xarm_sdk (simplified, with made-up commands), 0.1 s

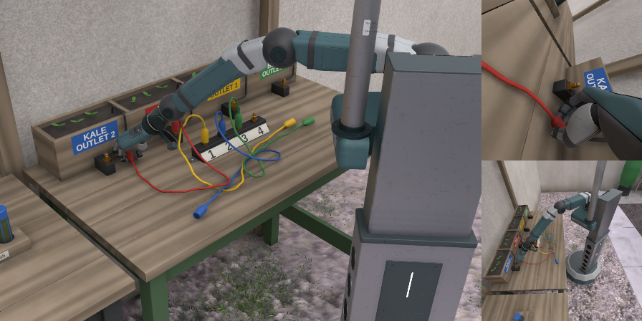R 220 760 868, 40 16 -90, -30 95 4, 16, tips 14 33 123, 22 63 126, 5 65 124. Base. Camera -1225 361 1783, 85 4 -53, 6 -100 1
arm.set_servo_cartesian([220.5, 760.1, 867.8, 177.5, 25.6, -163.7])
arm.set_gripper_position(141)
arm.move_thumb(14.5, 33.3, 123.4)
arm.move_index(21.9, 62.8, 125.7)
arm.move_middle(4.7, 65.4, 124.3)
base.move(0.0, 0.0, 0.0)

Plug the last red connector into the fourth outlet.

arm.set_servo_cartesian([210.3, 753.1, 899.5, 177.0, 25.0, -164.3])
arm.set_gripper_position(13)
arm.move_thumb(20.9, 71.0, 103.0)
arm.move_index(19.5, 32.9, 111.1)
arm.move_middle(4.5, 54.2, 119.8)
base.move(-0.1, 0.0, 0.0)
